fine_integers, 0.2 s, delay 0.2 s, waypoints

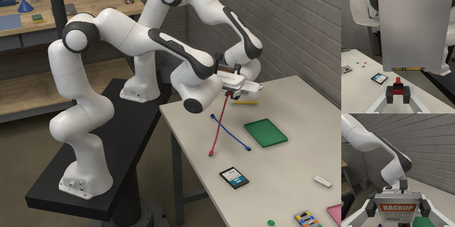R 539 -43 328, 25 97 0, 97 -25 0, 69. L 562 -18 208, -25 -97 0, -97 25 0, 15. Camera 733 -1480 1118, -23 79 -56, 97 25 -5
53861,-4264,32786,-13920,-10804,-13901,6924,56168,-1820,20751,10166,-13184,10204,1504

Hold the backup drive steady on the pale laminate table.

53915,-4202,32753,-13914,-10803,-13904,5935,56028,-2043,23351,10129,-13215,10157,0
